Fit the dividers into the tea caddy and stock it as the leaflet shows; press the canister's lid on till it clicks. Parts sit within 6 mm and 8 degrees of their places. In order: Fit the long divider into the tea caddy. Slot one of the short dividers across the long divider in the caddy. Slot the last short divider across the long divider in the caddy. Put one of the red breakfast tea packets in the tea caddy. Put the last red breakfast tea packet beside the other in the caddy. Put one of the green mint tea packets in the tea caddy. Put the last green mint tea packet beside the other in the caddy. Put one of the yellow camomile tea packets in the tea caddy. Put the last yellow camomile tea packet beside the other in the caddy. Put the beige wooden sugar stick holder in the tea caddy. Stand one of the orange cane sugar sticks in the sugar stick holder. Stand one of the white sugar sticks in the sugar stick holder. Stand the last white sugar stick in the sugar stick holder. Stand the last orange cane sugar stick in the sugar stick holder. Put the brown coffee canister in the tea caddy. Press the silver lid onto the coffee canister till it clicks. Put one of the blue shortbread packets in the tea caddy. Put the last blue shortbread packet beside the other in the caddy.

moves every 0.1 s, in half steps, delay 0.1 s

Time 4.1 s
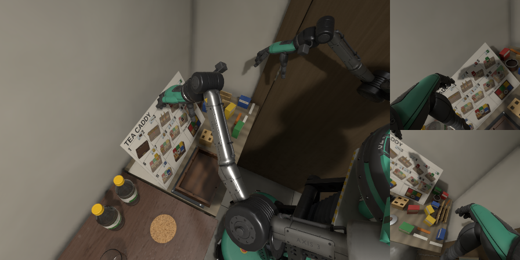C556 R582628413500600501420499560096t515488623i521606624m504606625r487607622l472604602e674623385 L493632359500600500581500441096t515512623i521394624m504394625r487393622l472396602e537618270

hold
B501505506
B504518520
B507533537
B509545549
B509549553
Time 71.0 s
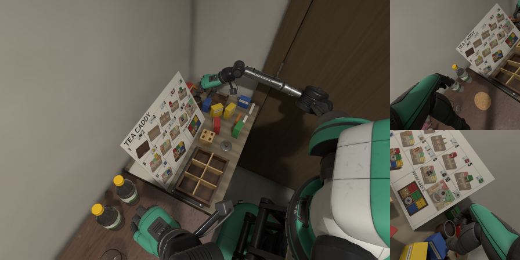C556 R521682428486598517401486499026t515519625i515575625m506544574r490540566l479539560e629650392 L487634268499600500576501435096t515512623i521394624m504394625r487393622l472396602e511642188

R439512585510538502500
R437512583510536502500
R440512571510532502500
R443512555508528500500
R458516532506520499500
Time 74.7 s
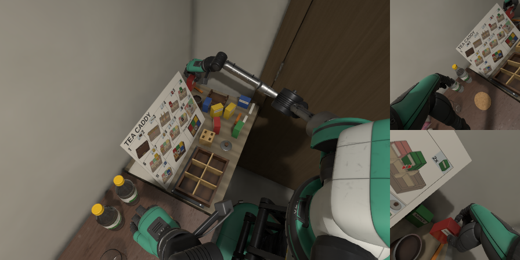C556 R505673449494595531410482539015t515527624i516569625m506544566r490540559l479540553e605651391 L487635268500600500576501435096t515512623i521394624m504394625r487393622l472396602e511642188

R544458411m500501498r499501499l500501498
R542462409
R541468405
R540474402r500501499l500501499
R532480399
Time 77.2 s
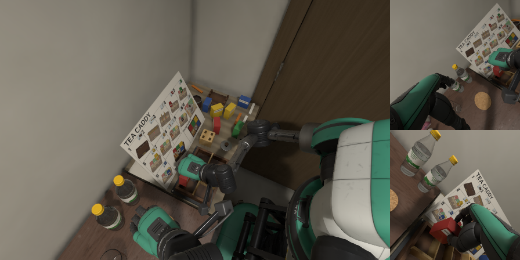C556 R500678321494595530410482539015t515527624i516569625m506545563r490542556l478542550e574667361 L487634268500600500576501435096t515512623i521394624m504394625r487393622l472396602e511641188

R499504504
hold
hold
hold
hold
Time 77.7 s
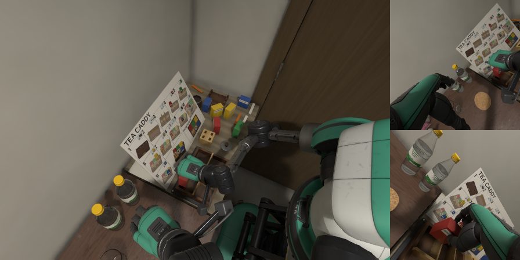C556 R500680322494595530410482539015t515527624i516569625m506545563r490542556l478542550e574668361 L487635268500600500576501435096t515512623i521394624m504394625r487393622l472396602e511641188

R498508498498500498500
R499516496499502496500
R501520496
R502520498
R504520501
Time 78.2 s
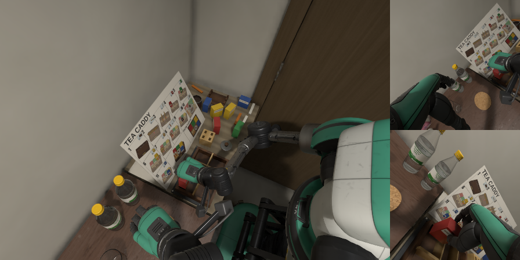C556 R500684321496596529410484540015t515527624i516569625m506545563r490542556l478542550e575669360 L487635268500600500576501435096t515512623i521394624m504394625r487393622l472396602e511641188

R504522501
R500526500
R496528499
R498528500
R500526500
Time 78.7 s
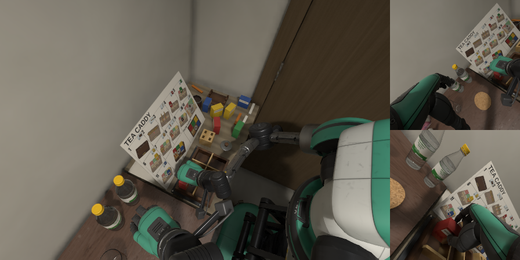C556 R500691321496596529410484540015t515527624i516569625m506545563r490542556l478542550e577671360 L487635268500600500576501435096t515512623i521394624m504394625r487393622l472396602e511641188

R500514500
R500504500
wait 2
Rt500504499i500496499
Rt500501500i500499500
Rt500499500i500501500
Rt500498500i500502500
Rt500498500i500502500
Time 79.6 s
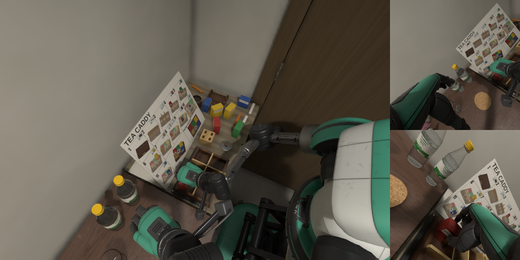C556 R500693321496596529410484540017t515526625i516570625m506545563r490542556l478542550e578672360 L487635268500600500576501435096t515512623i521394624m504394625r487393622l472396602e511641188

Rt500498500i500502500
Rt500497500m500500502r500499502l500499501
Rt500497500i499500500m500499506r500497503l501497503
R500490500r500499506l500499504
R500472500m500500506l501498504
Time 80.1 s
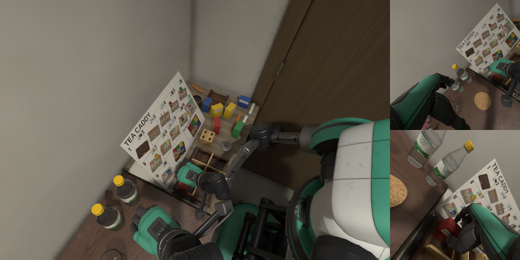C556 R500693321496596529410484540021t515522625i515572625m506544565r490541558l478541552e578672360 L487635268500600500576501435096t515512623i521394624m504394625r487393622l472396602e511641188

R502460500498494500500t500494500i500505500m500500506r500500504l501499505e490484510
R503462503498484500500t500489500i500511500m500500502r500500502l501499504
R507472514496474499500t500485500i500515500m500500502r500500502
R512484529494468499500i500512500m500500502r500500502l500500502
R520492541494464499500r500500502
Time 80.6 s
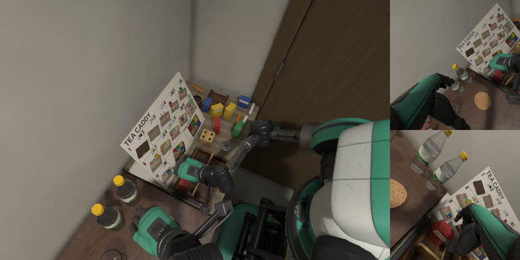C556 R500685322493596527406485530036t515512625i515582625m506544572r490540563l479539558e579669365 L487635268500600500576501435096t515512623i521394624m504394625r487393622l472396602e511642188

R524496548495464497500r500500502
R526496551495464497500
R525496553495464497500
R527498555495464497500e580462556
R529498555495464497500e579456552
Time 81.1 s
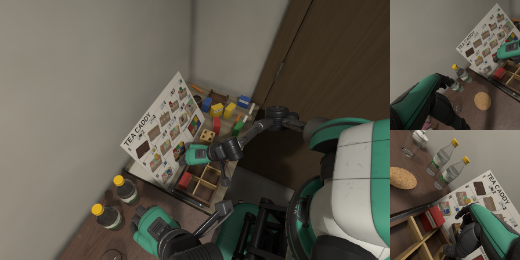C556 R506684335488597520401488497046t515505625i515588625m506544574r490540566l479539559e597665381 L487635268500600501576501435096t515512623i521394624m504394625r487393622l472396602e511642188

R528498557495464497500
R527500557495464497500
R525498556497464495500
R527498555497464495500
R527498555495464495500
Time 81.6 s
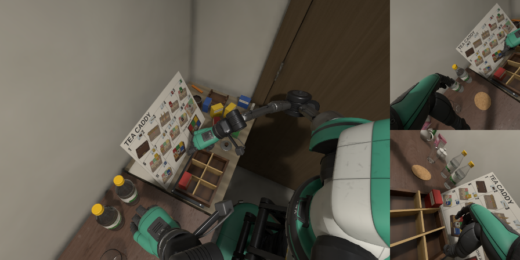C556 R513684350486598512407491464046t515505625i515588625m506544574r490540566l479539559e616653391 L487634268500600500576501435096t515512623i521394624m504394625r487393622l472396602e511642188

R527500555495464495500
R527498555497462495500
R527498555499462496500
R527500553497464493500
R527500553497464493500
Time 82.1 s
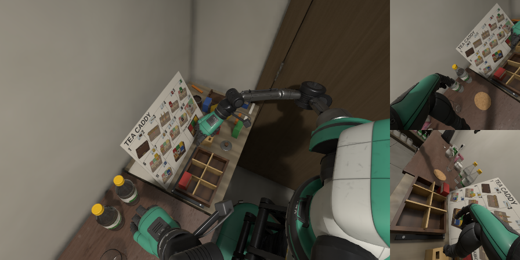C556 R521684365487599505424494435046t515505625i515588625m506544574r490540566l479539559e625645394 L487635268500600500576501435096t515512623i521394624m504394625r487393622l472396602e511642188

R525498553499462496500
R525498553499462496500
R525500553499462494500
R525500553501464494500
R525500553501464494500
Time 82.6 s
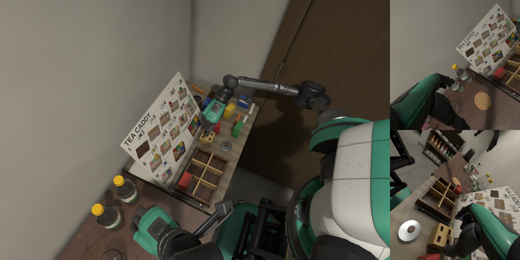C556 R528684379491600500450496413046t515505625i515588625m506544574r490540566l479539559e623645394 L487634268499600500576501435096t515512623i521394624m504394625r487393622l472396602e511642188

R525500553502464492500
R524502548504464493500
R523502546503464495500
R519504537503464495500
R510506521503468495500
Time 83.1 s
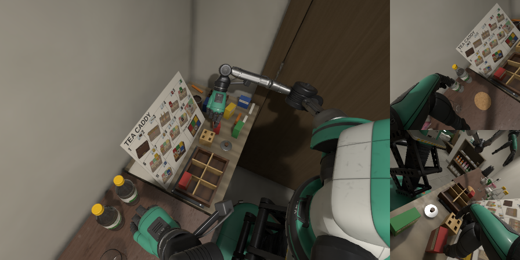C556 R534684391496600499478499402046t515505625i515588625m506544574r490540566l479539559e615646394 L487635268499600500576501435096t515512623i521394624m504394625r487393622l472396602e511642188

R504512509503476497500
R502518502503486497500
R502516500
hold
R500502500500500500500
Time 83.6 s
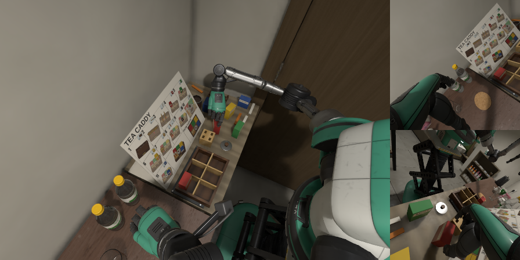C556 R536687396500600501500501400046t515505625i515588625m506544574r490540566l479539559e610647393 L487635268500600500576501435096t515512623i521394624m504394625r487393622l472396602e511642188

hold
hold
R500498500
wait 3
R500514500e502496500
R498526502
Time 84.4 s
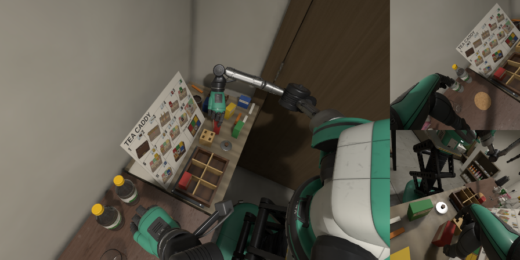C556 R536688396500600501500501400046t515505625i515588625m506544574r490540566l479539559e609647393 L487635268500600500576501435096t515512623i521394624m504394625r487393622l472396602e511642188

R498528502
R500524500
R500514500
hold
hold
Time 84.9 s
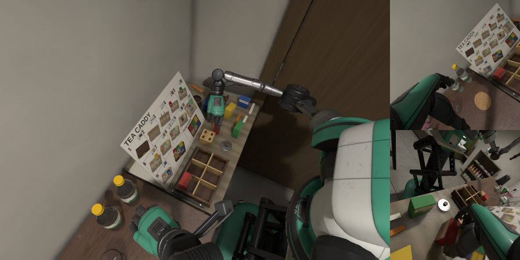C556 R536693396500600501500501400046t515505625i515588625m506544574r490540566l479539559e609648392 L487635268500600500576501435096t515512623i521394624m504394625r487393622l472396602e511641188

Rt500502500i500497500
Rt500504500i500494500
hold
Rt500504500i500494500
Rt500503500i500495500
Rt500503500i500495500
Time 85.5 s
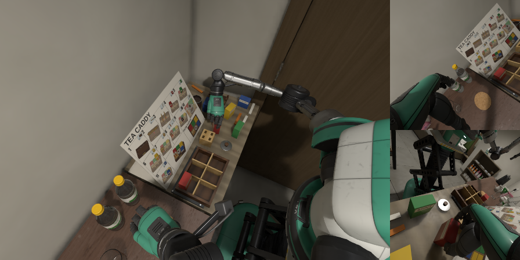C556 R536694396500600501500501400038t515510625i515582625m506544574r490540566l479539559e609648392 L487635268500600500576501435096t515512623i521394624m504394625r487393622l472396602e511641188

Rt500501500i500498500
Rt501505500i501495500m500500498r500500499l500501499
R500496498t500508499i501492499m500500497r500500497l501500497
R500480498m500500497
R499458496t500509499i501491499m500500497r500500497l501501497
R494434489500502500500m500500497r500500497l501501497
R489422475500504500500t501509500m500500497
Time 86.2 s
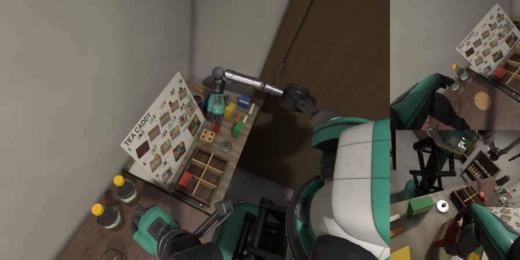C556 R536689396500600501500501400036t515511624i515579625m506544571r490540563l479539556e609647393 L487635268500600500576501435096t515512623i521394624m504394625r487393622l472396602e511641188

R478430448500508500500m500500497r500500497l500500498
R470448422500512500500
R465466406500514500500m500500497r500501497l500500498
R462482400500516500500e486506497
R462490400498518502500m500500497r500501498l500501498
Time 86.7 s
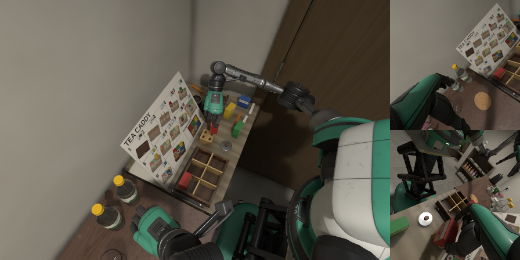C556 R529674380500600502492502400036t515511624i515579625m506544567r490540559l479540553e607645393 L487635268500600500576501435096t515512623i521394624m504394625r487393622l472396602e511641188

R464490400498518502500
R464490400500516500500m500501498r499501498
R462492400500516500500
R463492398498518502500
R465490398498518502500
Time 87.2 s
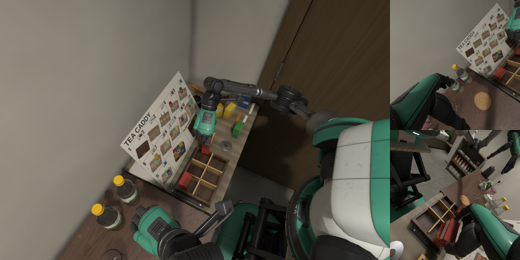C556 R519671353500600502476502403036t515511625i515579625m506545563r490542556l478541551e599648390 L487634268499600500576501435096t515512623i521394624m504394625r487393622l472396602e511642188

R464490400500518502500e455504480
R464492402500516502500
R469496409500516502500
R474500423500514502500
R482510449500510502500
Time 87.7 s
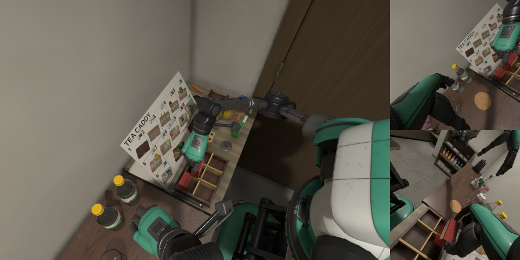C556 R510669326499600501461501408036t515511625i515579625m506545563r490542556l478541551e586650384 L487635268499600500576501435096t515512623i521394624m504394625r487393622l472396602e511642188

R491518476
R496514491
hold
hold
hold
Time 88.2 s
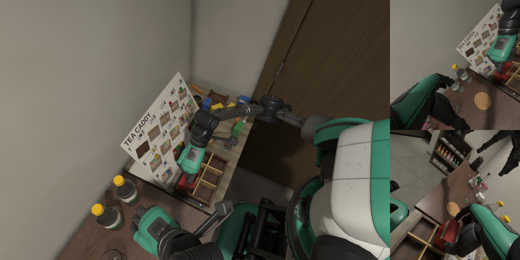C556 R507672318499600501457500410036t515511625i515579625m506545563r490542556l478541551e583652381 L487635268500600500576501435096t515512623i521394624m504394625r487393622l472396602e511642188

hold
R498508500
R497516497500502498500
R497524497
R498526498
R500526500
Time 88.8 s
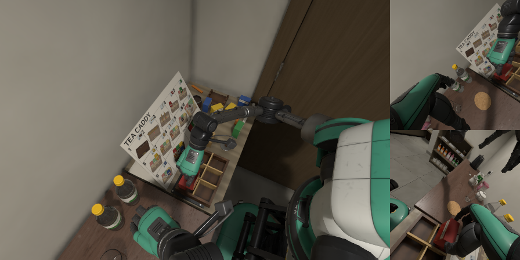C556 R506676318500600501456501410036t515511625i515579625m506545563r490542556l478541551e583653380 L487635268500600500576501435096t515512623i521394624m504394625r487393622l472396602e511642188

R500526502
R500524502
R502522502
R502522502
R502522500
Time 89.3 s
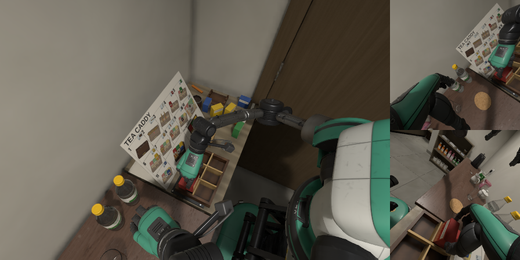C556 R506682318500600501456501410036t515511625i515579625m506545563r490542556l478541551e584656380 L487635268500600500576501435096t515512623i521394624m504394625r487393622l472396602e511642188

R500526498
R498530498
R498528498
R500524498
R502514498
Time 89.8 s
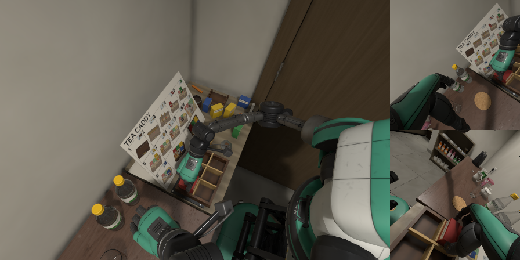C556 R506690318500600501456501410036t515511625i515579625m506545563r490542556l478541551e586659379 L487635268500600500576501435096t515512623i521394624m504394625r487393622l472396602e511642188

R502504500
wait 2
R500500500t501507500i500493500r500501500l500501500
Rt500502500i500498500
Rt500499500i500501500r500499500l500499500
Rt500499500r500499500l500499500
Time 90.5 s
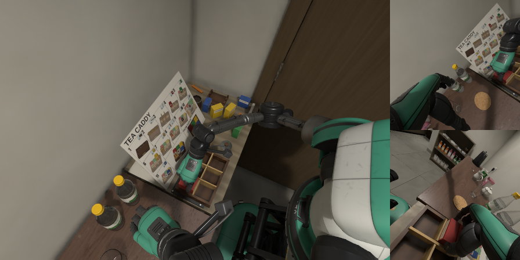C556 R506691318500600501456501410037t516511625i515579625m506545563r490542556l478542551e586659379 L487635268500600500576501435096t515512623i521394624m504394625r487393622l472396602e511642188

Rt500498500i500502500
Rt500498500i500502500
Rt500496500i500503500
Rt500497500i500503500m500500501
R500496500t500503500i500497500m500499511r500499510l501498509
R499482504500502500500t500510500i500495500
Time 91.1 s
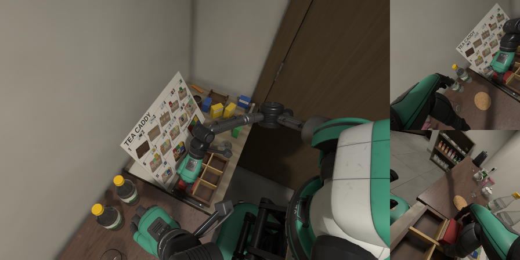C556 R506691318500600501456501410043t515506625i515584625m506545564r490541557l478541551e586659379 L487635268500600500576501435096t515512623i521394624m504394625r487393622l472396602e511642188

R499466512500506500500t500511500l501499507
R504466540498516502500t500509500i500495500
R510476568498526502500t500503500i500495500e546482534
R520486588498532502500t500502500e567480541
R530488599495534503500t500502500i500496500r500500499
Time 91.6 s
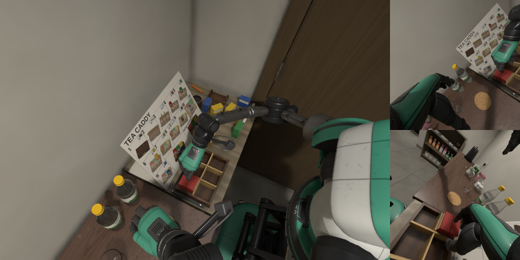C556 R507685329499600500444499417027t515518625i515576625m506544574r490540566l479539560e591656383 L487635268500600501576501435096t515512623i521394624m504394625r487393622l472396602e511642188

R536492600495532503500t500501500i500499500r501500500
R538496598498532502500r501500500
R538496598498532502500i500501500r500500501
R536494600498532502500r499500500
R531494601500532502500
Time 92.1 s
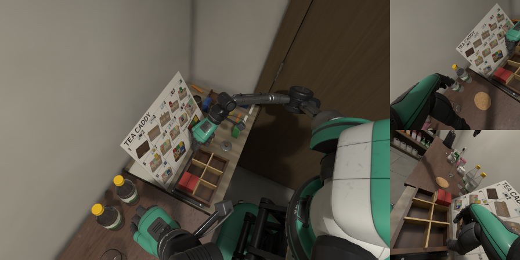C556 R517683355495600497421495438025t515519625i515574625m506544574r490540566l479539560e615650392 L487635268500600501576501435096t515512623i521394624m504394625r487393622l472396602e511642188

R529496602499532504500
R525494604499534504500
R518494604499534504500
R512494605499534504500
R506494604499534504500
